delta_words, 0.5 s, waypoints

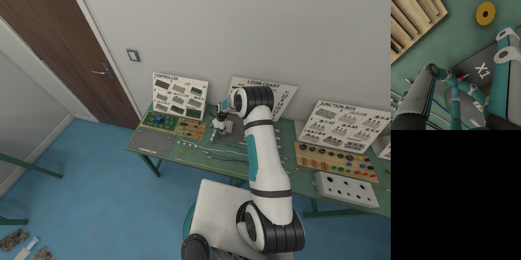R 169 896 581, -1 100 -1, 97 0 -23, 5, tips 0 -9 131, 106 -35 135, 7 9 132, -7 9 132, -106 -34 135. Base. Camera 1760, 0 83 55, 100 0 0

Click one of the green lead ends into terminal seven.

R right 19 up 24 near 41 tipnear 3 cw 6 tipleft 2 close 5t500501499i490504507m498498498r502498498l512504507 B500500500
